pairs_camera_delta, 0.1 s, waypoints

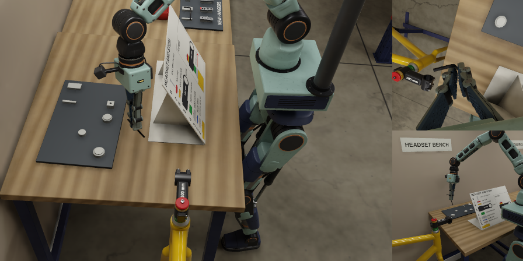R -167 -23 1231, -2 81 58, -53 -50 68, 5. Base. Camera 1167, 8 -66 -75

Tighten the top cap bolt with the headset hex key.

position x=+54 y=+49 z=-59 rotation rx=+4.7 ry=-27.4 rz=-10.8 grip=-5 | base forward=+0 left=+0 turn_left=+0.0
